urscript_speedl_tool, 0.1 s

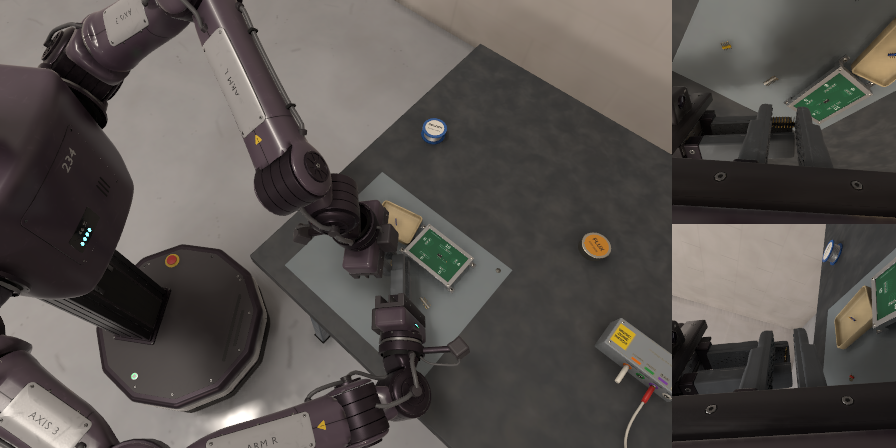R 85 722 271, 6 7 100, 41 91 -9, 16. L 65 723 276, 42 91 -6, 15 -1 99, 20. Camera 859, -3 90 44, 100 3 0

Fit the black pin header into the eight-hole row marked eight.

speedl(in_tool([0.000, 0.000, 0.000, 0.00, 0.00, 0.00]), a=5) # right
rq_move(255) # right
speedl(in_tool([0.000, 0.000, 0.000, 0.00, 0.00, 0.00]), a=5) # left
rq_move(216) # left
